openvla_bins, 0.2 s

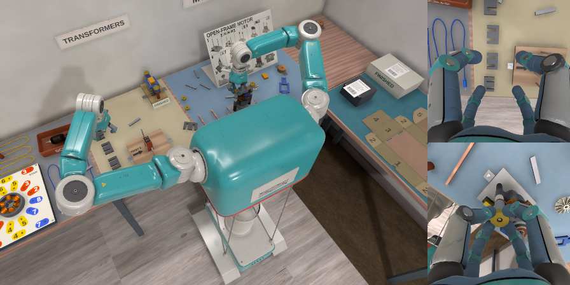R 104 -238 1314, -2 54 84, 87 -40 28, 18, tips 0 -14 123, 15 0 123, 0 18 123, -16 0 123. L -426 -55 1097, -19 29 94, 23 -92 33, 60, tips 0 37 123, 37 0 123, 0 -37 123, -37 0 123. Base. Camera 1128, 1 -54 -84

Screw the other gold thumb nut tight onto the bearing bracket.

128 128 128 128 128 128 11 128 114 136 149 126 141 128 151 142 107 126 140 128 128 128 128 128 128 122 128 128 128 128 128 128 128 128 128 128 128 128 128 128 128
